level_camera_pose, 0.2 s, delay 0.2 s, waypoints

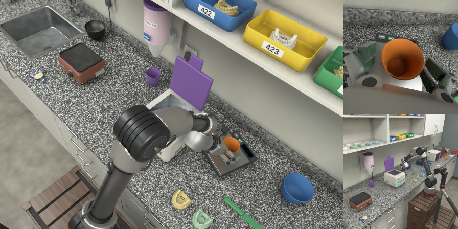R 341 986 577, 72 65 24, 32 0 -95, 112. Camera 1073, 7 80 60, 100 -9 0
R585746394572565524532500405112

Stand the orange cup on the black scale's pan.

R568729389572565524532500405112
